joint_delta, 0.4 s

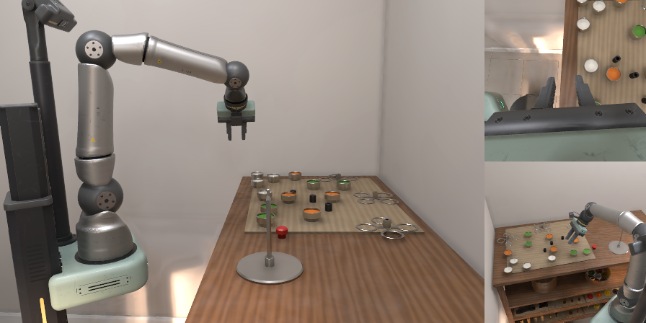R joints -8 -2 -22 109 36 70 89, 463 15 247, 24 52 -82, 91 -42 0, 32. Torso joints 388. Base. Camera -73 -1094 406, 44 88 -19, 89 -45 -3

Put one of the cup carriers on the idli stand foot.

R533552471478533487472500 B500500500
